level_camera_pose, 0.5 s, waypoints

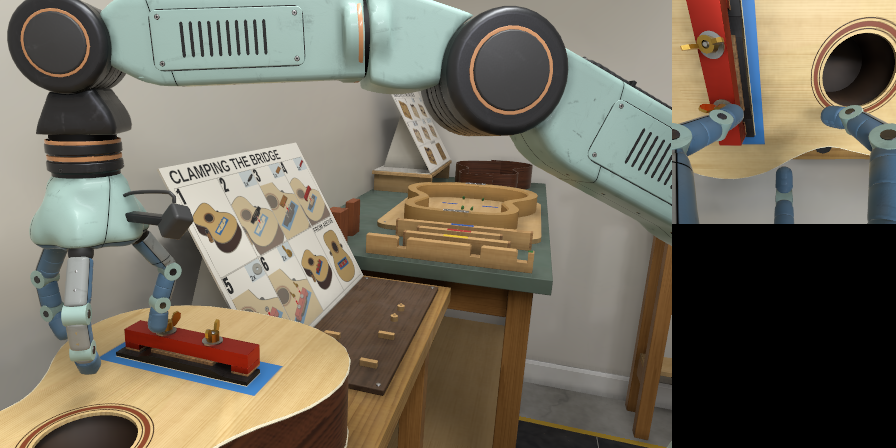R -211 219 449, 1 100 0, -77 0 -64, 78, tips 0 -49 146, 40 23 146, -40 23 146. Base. Camera 354, 0 24 97, 100 -2 0
R447555362501600500423500436078t500500500i500500500m500500500 B500500500

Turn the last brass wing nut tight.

R452555369500600500423500436076t500504500
